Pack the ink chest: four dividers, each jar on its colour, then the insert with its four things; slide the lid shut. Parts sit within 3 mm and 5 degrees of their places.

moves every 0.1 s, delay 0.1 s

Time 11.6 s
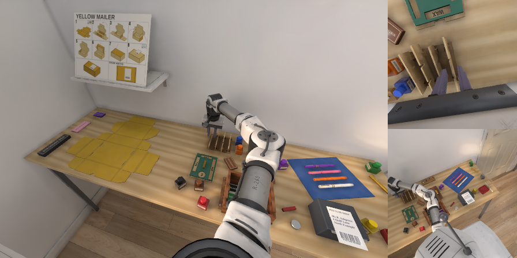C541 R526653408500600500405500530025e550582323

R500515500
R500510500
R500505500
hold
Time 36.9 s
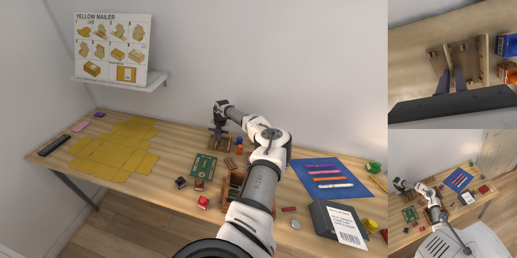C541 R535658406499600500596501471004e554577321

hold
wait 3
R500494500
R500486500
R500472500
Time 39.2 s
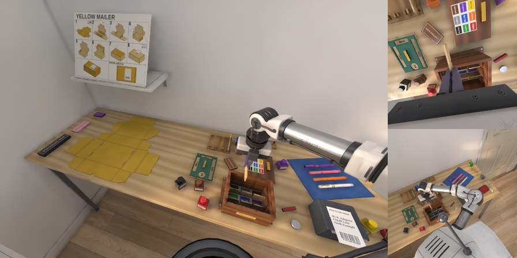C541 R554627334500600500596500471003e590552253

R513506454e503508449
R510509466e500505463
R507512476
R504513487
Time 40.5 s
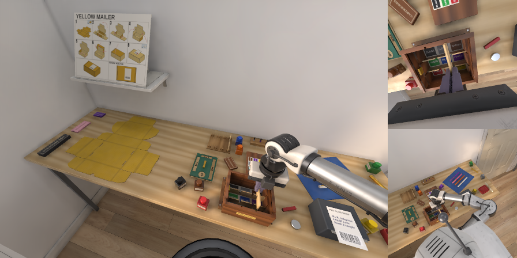C541 R559634317500600500596500471003e591557235

R500506500
R500506500
R500506500
R500506500
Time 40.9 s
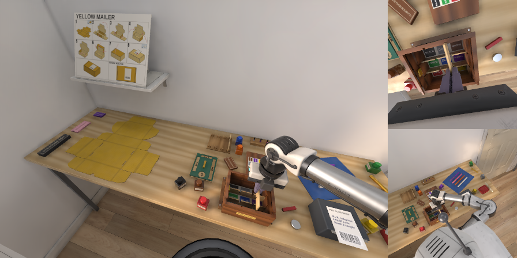C541 R559636317500600500596500471003e591558236

R500506500
R500505500
R500503501
hold
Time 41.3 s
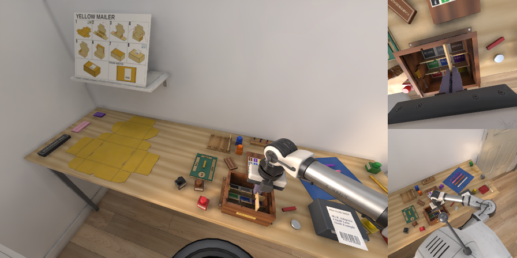C541 R559638317499600500596501471003e591559236

hold
hold
R500504499
R500509499
R500515500
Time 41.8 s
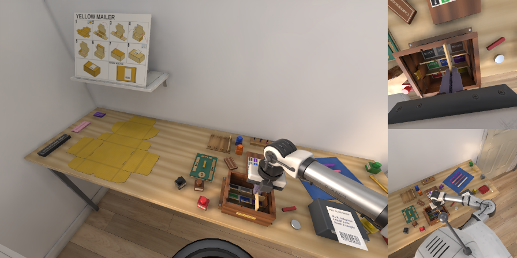C541 R559639317500600500596500471003e592560236

R500517500
R500518500
R500518500
R500519500
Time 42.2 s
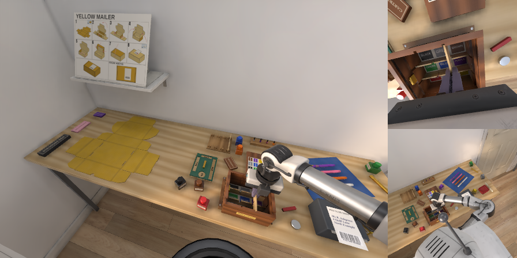C541 R559645317500600500596501471003e592562237

R500518500
R500518500
R500516500
R500512500
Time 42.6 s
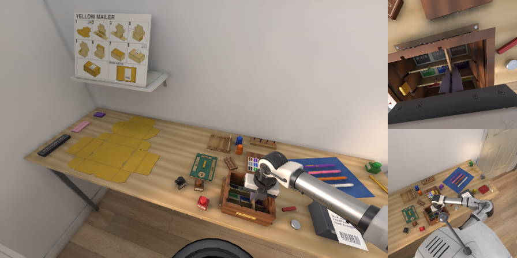C541 R559654317499600500596501471003e593567239

R500508500
hold
hold
hold
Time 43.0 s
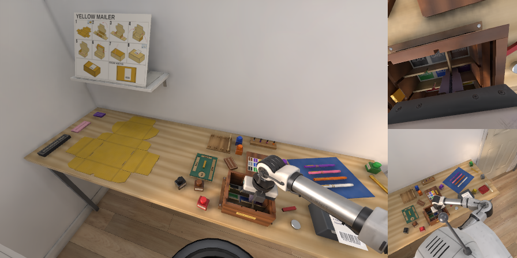C541 R559657317499600500596501471003e593569240

R500501500500500500512
hold
hold
hold
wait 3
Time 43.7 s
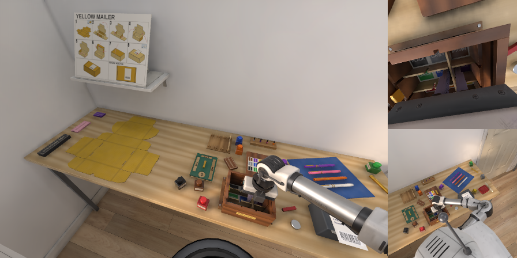C541 R559657317499600500596501471015e593569240

hold
R500493500
R500485500
R500471500
R500460500
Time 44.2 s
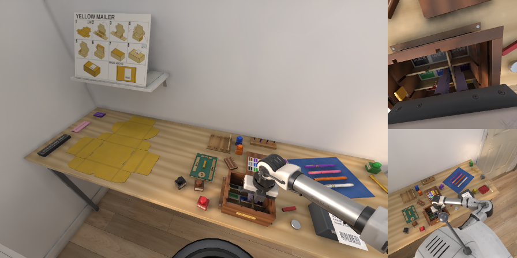C541 R559653317499600500596501471015e593565239

R500455502
R499458506500500500509
R498467521
R497477538e501497535
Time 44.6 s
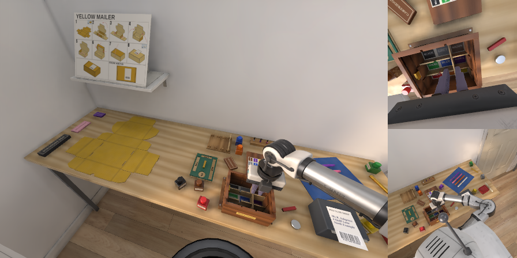C541 R559635319500600500596500471015e591556239

R495488554e501502552
R494495562e497504562
R493499566e493505564
R493500566e488508564
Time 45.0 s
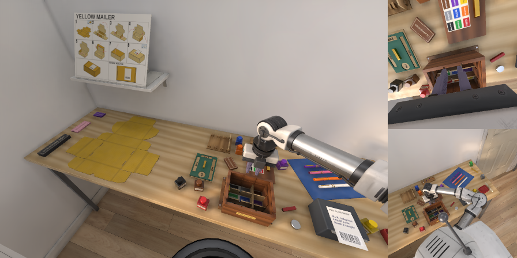C541 R557631341499600500596501471024e590558263

R493501567
R494501567
R494500567
R494501566
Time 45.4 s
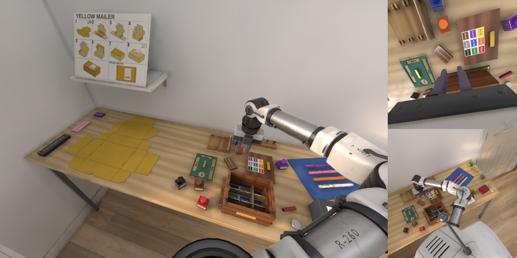C541 R555630368499600499596501471024e582561287

R494505563
R495509557
R496514544
R498519530
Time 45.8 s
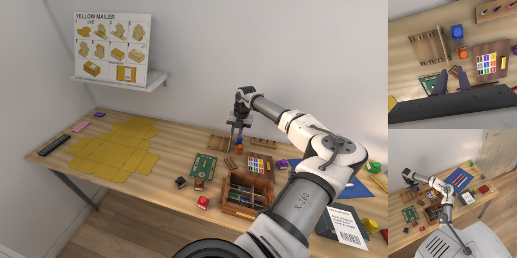C541 R552632393499600499596501471024e569567307

R500524519
R501526512
R500523507
R501518503
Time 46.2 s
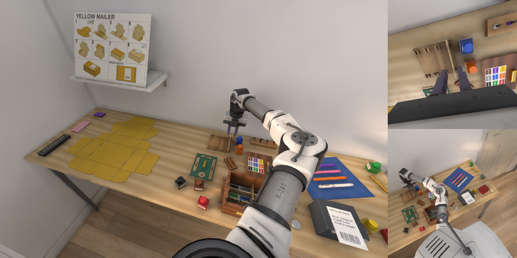C541 R552642400499600500596501471024e565573312

R500510501
hold
hold
hold
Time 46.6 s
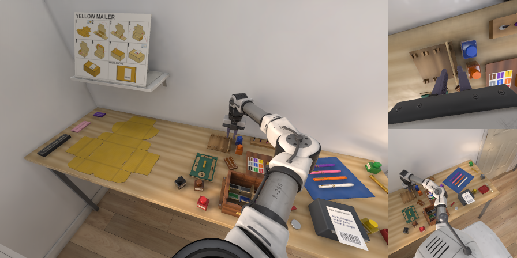C541 R552646400499600500596501471024e564574313

R500504499
R500509499
R499516499
R499519499
